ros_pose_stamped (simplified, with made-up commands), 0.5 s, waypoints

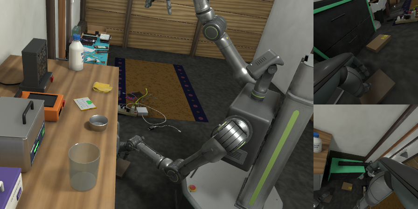R 672 -23 1095, 0 0 -100, 100 0 0, 114, tips 18 -13 147, 25 124 148, 5 125 149, -15 125 145, -33 123 122. L 707 77 125, -1 -15 -99, -100 7 0, 23, tips 18 -35 148, 25 -76 150, 5 -77 149, -15 -77 145, -32 -78 130. Camera -11 1275 1365, 36 -79 -50, -85 -49 17
right_pose: {position: {x: 0.6719, y: -0.0234, z: 1.0950}, orientation: {x: -0.707, y: -0.707, z: 0.001, w: 0.000}}
right_gripper: {position: 0.1142}
right_thumb: {thumb_x: 0.0177, thumb_y: -0.0127, thumb_z: 0.1470}
right_index: {index_x: 0.0251, index_y: 0.1241, index_z: 0.1484}
right_middle: {middle_x: 0.0047, middle_y: 0.1247, middle_z: 0.1491}
right_ring: {ring_x: -0.0149, ring_y: 0.1251, ring_z: 0.1447}
right_little: {little_x: -0.0334, little_y: 0.1230, little_z: 0.1224}
left_pose: {position: {x: 0.7069, y: 0.0765, z: 0.1255}, orientation: {x: 0.680, y: -0.729, z: 0.054, w: 0.056}}
left_gripper: {position: 0.0232}
left_thumb: {thumb_x: 0.0178, thumb_y: -0.0355, thumb_z: 0.1481}
left_index: {index_x: 0.0245, index_y: -0.0763, index_z: 0.1496}
left_middle: {middle_x: 0.0051, middle_y: -0.0767, middle_z: 0.1492}
left_ring: {ring_x: -0.0148, ring_y: -0.0771, ring_z: 0.1448}
left_little: {little_x: -0.0323, little_y: -0.0777, little_z: 0.1300}

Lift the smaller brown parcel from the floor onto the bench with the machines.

left_pose: {position: {x: 0.7070, y: 0.0775, z: 0.1154}, orientation: {x: 0.696, y: -0.714, z: 0.053, w: 0.052}}
left_gripper: {position: 0.0643}
left_thumb: {thumb_x: 0.0177, thumb_y: -0.0132, thumb_z: 0.1482}
left_index: {index_x: 0.0246, index_y: -0.0979, index_z: 0.1496}
left_middle: {middle_x: 0.0050, middle_y: -0.0979, middle_z: 0.1492}
left_ring: {ring_x: -0.0148, ring_y: -0.0990, ring_z: 0.1449}
left_little: {little_x: -0.0323, little_y: -0.0995, little_z: 0.1301}
